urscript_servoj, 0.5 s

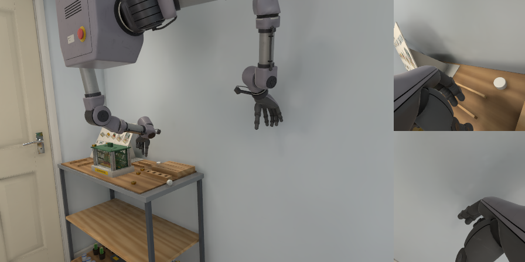R joints -65 130 103 -25 -22 153, 487 -386 318, 0 0 -100, 100 0 0, 96, tips 15 -12 123, 26 105 124, 5 106 125, -16 106 122, -40 102 103. L joints 2 2 72 -37 -62 75, 437 376 107, -4 4 -100, -49 -87 -1, 38, tips 15 -20 124, 23 -74 126, 5 -73 125, -11 -40 66, -27 -37 59. Torso joints 738. Base. Camera -472 -865 453, 74 66 -14, 66 -75 -4
servoj([-1.1345, 2.2666, 1.7948, -0.4287, -0.3926, 2.6767]) # right
rq_move(0) # right
set_thumb([0.015, -0.012, 0.123]) # right
set_index([0.026, 0.105, 0.124]) # right
set_middle([0.005, 0.106, 0.125]) # right
set_ring([-0.016, 0.106, 0.122]) # right
set_little([-0.040, 0.102, 0.103]) # right
servoj([0.0361, 0.0264, 1.2552, -0.6528, -1.0810, 1.3015]) # left
rq_move(154) # left
set_thumb([0.015, -0.020, 0.124]) # left
set_index([0.023, -0.074, 0.126]) # left
set_middle([0.005, -0.073, 0.125]) # left
set_ring([-0.011, -0.040, 0.066]) # left
set_little([-0.027, -0.037, 0.059]) # left
set_torso([0.738])
set_base([0.000, 0.000, 0.0000])

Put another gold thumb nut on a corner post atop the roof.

servoj([-1.1340, 2.2658, 1.7945, -0.4309, -0.3913, 2.6785]) # right
servoj([0.1594, -0.0576, 0.9597, -0.7800, -1.3311, 1.9182]) # left
rq_move(155) # left
set_middle([0.005, -0.072, 0.125]) # left
set_base([0.000, 0.000, 0.0001])
